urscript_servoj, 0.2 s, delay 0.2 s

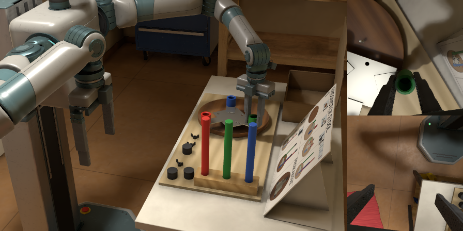R joints 99 82 -67 140 -64 108 -115, 331 -389 330, 0 1 -100, 2 100 1, 128. L joints 93 38 -109 94 90 -72 -58, 642 229 85, 1 0 -100, 91 -42 1, 37. Torso joints 667. Base. Camera 776 -1236 944, -25 83 -50, 96 27 -2
servoj([1.7354, 1.4232, -1.1767, 2.4518, -1.1120, 1.8869, -2.0086]) # right
rq_move(0) # right
servoj([1.6203, 0.6581, -1.9092, 1.6447, 1.5718, -1.2503, -1.0181]) # left
rq_move(182) # left
set_torso([0.667])
set_base([0.000, 0.000, 0.0000])

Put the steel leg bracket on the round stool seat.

servoj([1.7440, 1.4194, -1.1708, 2.4462, -1.1007, 1.8963, -2.0056]) # right
servoj([1.6465, 0.7355, -1.9279, 1.7626, 1.5790, -1.2708, -1.5569]) # left
rq_move(202) # left
set_torso([0.662])
set_base([0.000, 0.000, -0.0003])
